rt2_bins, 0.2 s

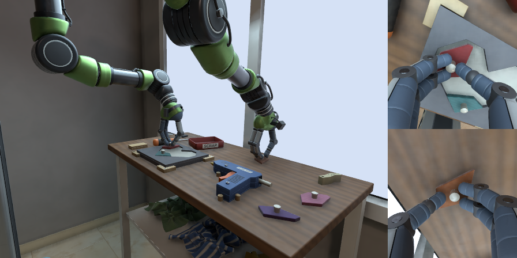R 635 -101 26, -3 1 -100, -98 21 3, 17, tips 0 -17 145, 12 16 146, -12 16 146. L 432 178 43, -2 4 -100, 37 -93 -4, 4, tips 0 12 145, 12 -9 147, -12 -9 147. Base. Camera -35 -546 261, 62 76 -19, 78 -63 1

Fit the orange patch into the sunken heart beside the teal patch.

0 128 128 128 128 128 128 221 128 128 128 128 128 128 128 128 128 129 130 126 128 128 128 255 128 128 128 128 128 128 128 128 128 128 128 128
